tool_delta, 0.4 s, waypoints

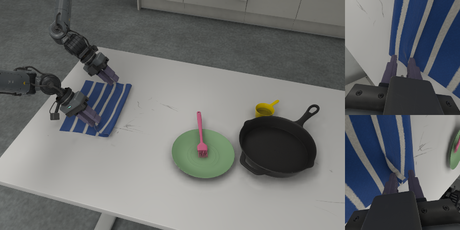R -275 914 894, 65 75 -11, 74 -66 -12, 25. L -236 914 1135, 65 75 -11, -74 66 12, 25. Base. Camera 952, 1 70 71, 100 -2 0

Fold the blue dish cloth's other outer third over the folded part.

R512442421553500500500 L510559421447500500500 B500500500
